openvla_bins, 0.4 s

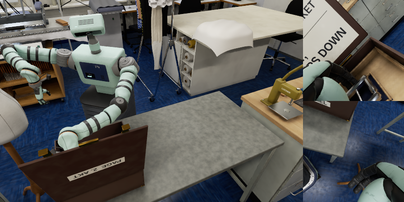R -632 -17 1184, 12 25 96, -13 96 -24, 34, tips 12 16 104, 18 63 105, 3 63 105. L -321 352 858, 2 80 60, -44 -53 72, 42, tips 13 -11 104, 18 -66 105, 4 -66 104. Base. Camera 935, -2 -80 -61

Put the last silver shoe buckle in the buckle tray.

128 128 128 128 128 128 108 128 128 128 128 128 128 128 128 128 128 131 129 128 128 128 85 128 128 128 128 128 128 128 128 128 128 128 128
